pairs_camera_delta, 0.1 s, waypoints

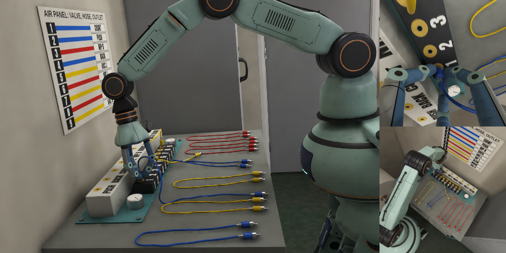R -137 133 957, 23 97 12, 52 -2 -85, 10, tips 0 -21 144, 7 5 144, -8 6 144. Base. Camera 1271, -11 -96 -26

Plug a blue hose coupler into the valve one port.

position x=-3 y=-6 z=+0 rotation rx=-0.4 ry=+0.0 rz=+0.4 grip=-3 thumb thumb_x=+0 thumb_y=+2 thumb_z=-1 index index_x=-2 index_y=-1 index_z=-1 middle middle_x=+1 middle_y=-1 middle_z=-1 | base forward=+0 left=+0 turn_left=+0.0
